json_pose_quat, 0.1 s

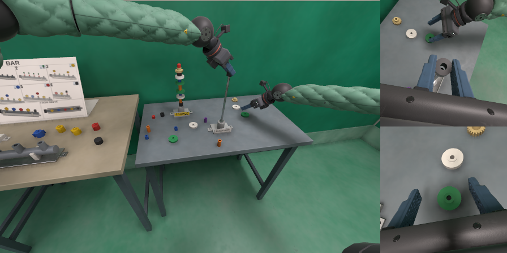R 831 -496 74, 63 33 -71, 46 -89 0, 76. L 738 -300 326, 15 -69 -71, -97 -22 1, 23. Camera 146 -21 545, 76 -13 -64, -18 -98 0
{"right": {"position": [0.831, -0.496, 0.074], "rotation": [0.091, -0.897, -0.219, -0.372], "gripper": 0.076}, "left": {"position": [0.738, -0.300, 0.326], "rotation": [0.241, 0.723, -0.575, 0.298], "gripper": 0.023}}

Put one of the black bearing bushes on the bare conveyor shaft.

{"left": {"position": [0.737, -0.300, 0.321], "gripper": 0.012}}
